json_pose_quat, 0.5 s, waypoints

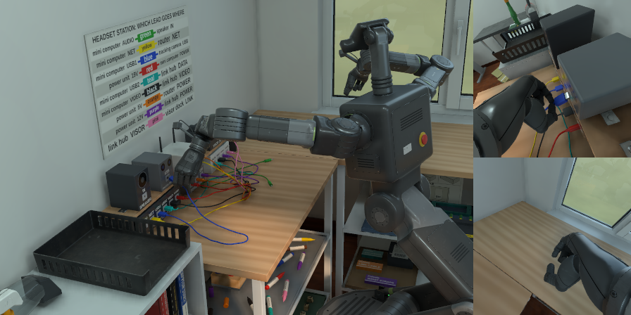R 398 -336 266, 35 21 -91, 52 -85 0, 6, tips 18 32 107, 18 63 107, 7 44 74, -10 40 66, -21 39 59. L 559 440 108, 32 11 -94, 40 -92 3, 0, tips 16 -38 106, 19 -52 109, 7 -45 63, -10 -43 56, -22 -42 51. Base. Camera -786 1531 907, 65 -66 -38, -73 -68 -6
{"right": {"position": [0.398, -0.336, 0.266], "rotation": [0.054, -0.941, -0.266, -0.201], "gripper": 0.006, "thumb": [0.018, 0.032, 0.107], "index": [0.018, 0.063, 0.107], "middle": [0.007, 0.044, 0.074], "ring": [-0.010, 0.040, 0.066], "little": [-0.021, 0.039, 0.059]}, "left": {"position": [0.559, 0.440, 0.108], "rotation": [0.020, -0.964, -0.202, -0.172], "gripper": 0.000, "thumb": [0.016, -0.038, 0.106], "index": [0.019, -0.052, 0.109], "middle": [0.007, -0.045, 0.063], "ring": [-0.010, -0.043, 0.056], "little": [-0.022, -0.042, 0.051]}, "base": [0.000, 0.000, 0.000]}

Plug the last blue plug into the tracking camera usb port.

{"right": {"ring": [-0.010, 0.040, 0.065]}, "left": {"position": [0.561, 0.440, 0.110], "gripper": 0.001, "thumb": [0.021, -0.059, 0.092], "index": [0.024, -0.032, 0.092], "middle": [0.007, -0.045, 0.062], "ring": [-0.011, -0.044, 0.055]}}
